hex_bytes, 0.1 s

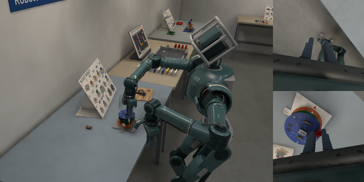R -14 854 1285, -1 100 -1, 42 -1 -91, 17. L 93 796 942, 0 100 0, -23 0 97, 27. Base. Camera 1819, 2 48 88, 100 -4 0

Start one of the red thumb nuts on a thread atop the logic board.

8007FD815800800800FFF800800800800800800C17800800800
